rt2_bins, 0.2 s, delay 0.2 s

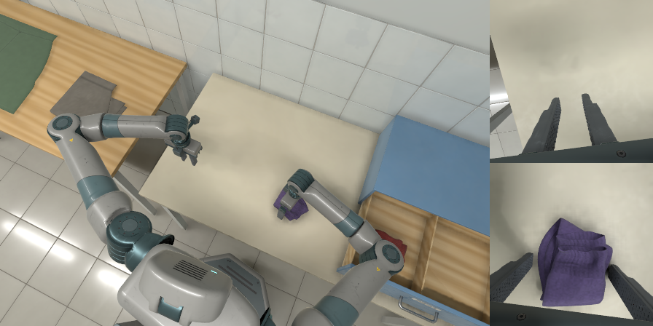R 527 -38 13, 0 0 -100, -100 9 0, 126. L 420 386 112, 0 0 -100, 16 -99 0, 36. Base. Camera 121 -89 1264, 33 23 -92, 57 -82 0

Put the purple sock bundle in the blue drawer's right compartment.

0 129 129 128 128 128 128 82 128 128 128 128 128 128 183 128 128 128
